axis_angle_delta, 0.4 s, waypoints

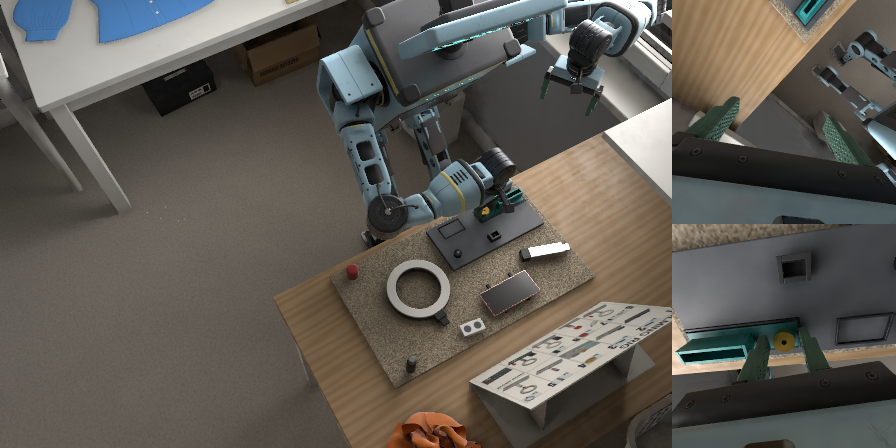R 408 -17 804, 1 0 -100, 11 -99 0, 39. L 343 239 1040, 0 0 -100, -86 -50 0, 110. Base. Camera 1039 -736 2267, -47 20 -86, 47 88 -5

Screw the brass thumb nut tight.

right position: 0.0 0.0 0.0; rotation: 0.00 0.00 1.00 52.1
left position: 0.0 0.0 0.0; rotation: 0.18 0.15 0.97 0.4
